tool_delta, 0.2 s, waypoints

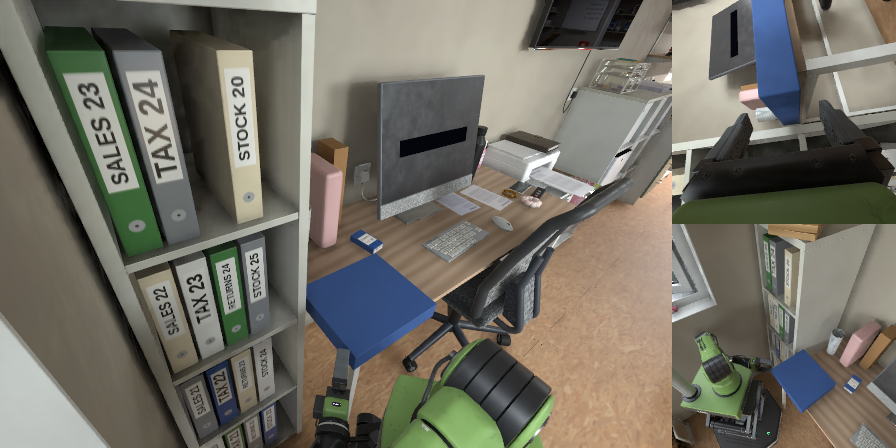R 66 699 412, 13 0 99, 0 100 0, 94. Camera 726, 4 57 82, 100 -8 0

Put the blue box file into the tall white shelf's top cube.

R500500507
